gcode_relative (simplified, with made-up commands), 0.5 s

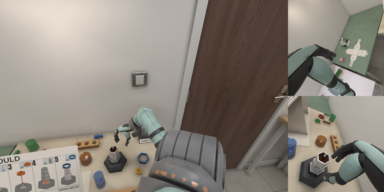R 301 -461 168, 2 26 -97, 100 -8 0, 41, tips 13 13 105, 21 65 106, 5 67 106. L 307 469 558, 0 0 -100, -100 0 0, 81, tips 13 10 103, 18 -89 104, 3 -90 105. Base. Head -67 33. Camera 32 -81 747, 32 -77 -56, -92 -39 1

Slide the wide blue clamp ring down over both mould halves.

T1 G91 G1 X-77.1 Y-45.6 Z-50.0 A-0.1 B0.0 C-10.8 S71.1
T1 M100 (thumb) -0.1 -7.2 0.1
T1 M100 (index) -0.3 7.5 0.1
T1 M100 (middle) 0.0 7.7 0.2
T2 G91 G1 X-1.0 Y-0.1 Z0.2
